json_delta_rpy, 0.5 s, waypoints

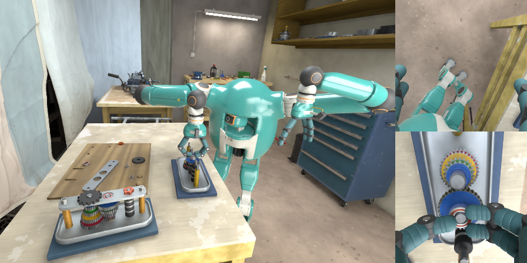R 456 -141 105, 3 1 -100, -48 88 0, 8, tips 0 -13 128, 12 12 129, -12 12 129. L 357 231 218, 0 0 -100, 69 -73 0, 126, tips 0 75 145, 12 -74 147, -12 -74 147. Base. Camera 1170 75 503, -90 -26 -36, -30 95 7

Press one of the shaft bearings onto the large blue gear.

{"right": {"position": {"x": -1.0, "y": -0.8, "z": 2.2}, "rotation": {"roll": -0.3, "pitch": 1.0, "yaw": 0.0}, "grip": 0.12, "thumb": {"thumb_x": 0.0, "thumb_y": -3.0, "thumb_z": 5.0}, "index": {"index_x": 0.0, "index_y": 4.1, "index_z": 5.2}, "middle": {"middle_x": 0.0, "middle_y": 4.0, "middle_z": 4.0}}, "left": {"position": {"x": 1.3, "y": -0.3, "z": 0.0}, "rotation": {"roll": 0.0, "pitch": 0.1, "yaw": 0.0}}}
